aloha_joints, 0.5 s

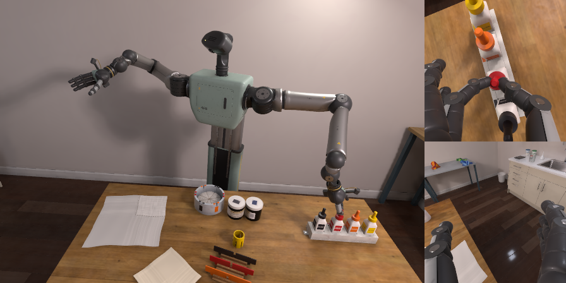R joints 87 125 -57 134 -47 -9 -154, 436 -558 609, 92 -22 -34, -22 -97 3, 126, tips 0 -75 145, 23 74 147, 0 74 147, -23 74 147. L joints 53 104 -88 105 -65 -26 -87, 207 706 170, -16 44 -89, 99 2 -17, 6, tips 0 12 144, 23 -78 145, 0 -12 146, -23 -77 145. Torso joints 828. Base. Camera 1278 462 1007, -81 -33 -49, -40 92 5
[0.918, 1.811, -1.536, 1.836, -1.141, -0.454, -1.523, 0.05, 0.000, 0.012, 0.144, 0.023, -0.078, 0.145, 0.000, -0.012, 0.146, -0.023, -0.077, 0.145, 1.513, 2.189, -0.993, 2.344, -0.818, -0.152, -2.695, 1.00, 0.000, -0.075, 0.145, 0.023, 0.074, 0.147, 0.000, 0.074, 0.147, -0.023, 0.074, 0.147, 0.828, 0.000, 0.000, 0.000]

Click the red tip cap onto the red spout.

[0.910, 1.803, -1.546, 1.830, -1.126, -0.455, -1.523, 0.07, 0.000, 0.013, 0.144, 0.023, -0.078, 0.145, 0.000, -0.012, 0.147, -0.023, -0.077, 0.145, 1.513, 2.188, -0.991, 2.345, -0.819, -0.153, -2.694, 1.00, 0.000, -0.075, 0.145, 0.023, 0.074, 0.147, 0.000, 0.074, 0.147, -0.023, 0.074, 0.147, 0.828, 0.000, 0.000, 0.000]
